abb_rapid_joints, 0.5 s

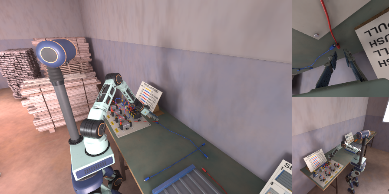R joints -47 52 -12 98 -79 33 -46, 625 227 49, 67 -29 -68, 40 92 0, 29. Torso joints 369. Base. Camera -15 -695 818, 45 78 -43, 86 -50 -2
MoveAbsJ [-46.6,52.1,-12.3,98.0,-78.7,32.6,-46.0], vmax, fine, tool0;
g_MoveTo 28.5;
Set_torso [368.6];
Set_base [0.0,0.0,0.0];

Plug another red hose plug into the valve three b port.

MoveAbsJ [-43.1,54.7,-11.4,94.0,-77.1,30.5,-49.7], vmax, fine, tool0;
Set_base [-0.1,-0.2,0.0];
